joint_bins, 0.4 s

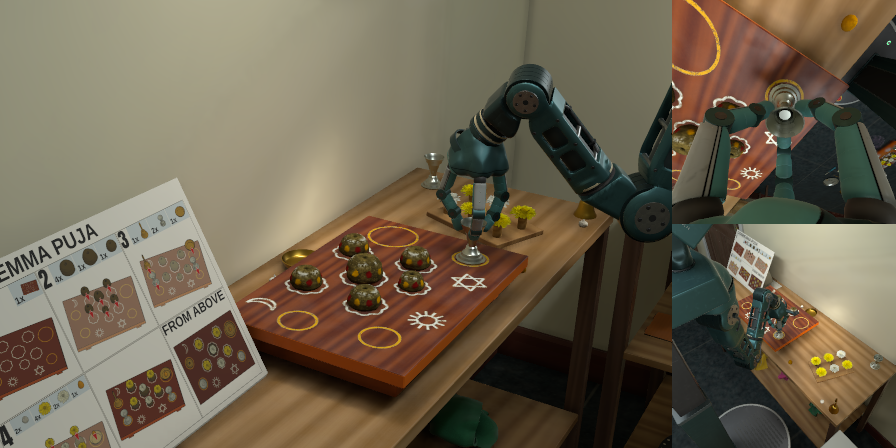R joints -29 8 131 -19 -103 -161, 394 137 125, 0 0 -100, -100 0 0, 30, tips 0 -21 152, 20 11 152, -22 13 152. Torso joints 637. Base. Camera -166 1531 763, 46 -79 -40, -86 -51 3

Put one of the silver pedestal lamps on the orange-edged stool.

128 128 128 128 128 128 72 128 120 129 134 132 129 122 131 129 128 128 128 128
